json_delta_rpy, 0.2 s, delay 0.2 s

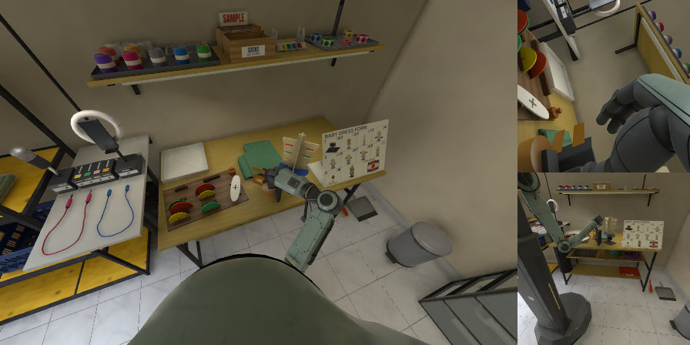R 562 -183 1017, 70 3 -72, 45 76 47, 54, tips 20 21 149, 31 94 150, 8 93 150, -14 49 80. Base. Head -10 49. Camera 106 -14 1629, 64 -11 -76, -17 -99 0

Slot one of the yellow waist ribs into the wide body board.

{"arm": {"position": {"x": -0.5, "y": 46.4, "z": -3.2}, "rotation": {"roll": 4.5, "pitch": 4.5, "yaw": -1.5}, "grip": 0.21, "thumb": {"thumb_x": 0.0, "thumb_y": 5.9, "thumb_z": 0.0}, "index": {"index_x": -0.1, "index_y": -7.0, "index_z": 0.0}, "middle": {"middle_x": 0.0, "middle_y": -7.0, "middle_z": 0.1}}}
